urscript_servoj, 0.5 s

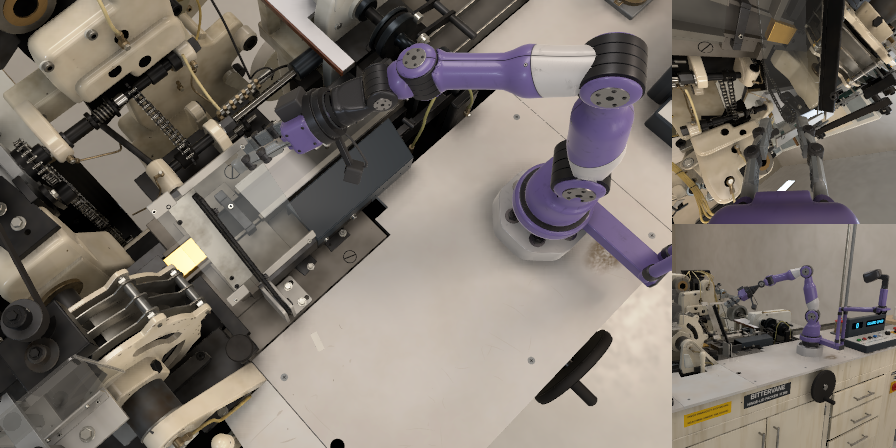R joints 55 7 109 -18 10 23, 323 -316 232, 69 -45 -56, 71 54 45, 30. Camera 479 25 997, -22 -23 -95, -73 68 0
servoj([0.9539, 0.1179, 1.9007, -0.3180, 0.1770, 0.4054])
rq_move(160)

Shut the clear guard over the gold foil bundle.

servoj([1.0059, 0.5221, 1.8229, -0.2645, -0.1601, 0.6600])
rq_move(161)
